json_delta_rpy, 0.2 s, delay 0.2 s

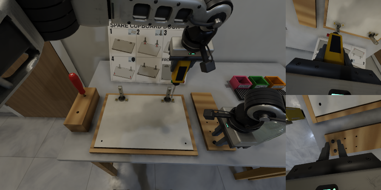R 274 -267 893, 0 0 -100, 100 -1 0, 25. L 472 -133 1052, 34 0 -94, 0 100 1, 42. Base. Head 0 50. Camera 117 0 1321, 64 0 -77, 0 -100 0

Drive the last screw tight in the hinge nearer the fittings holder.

{"left": {"position": {"x": -0.6, "y": -0.5, "z": 0.2}, "grip": 0.29}}
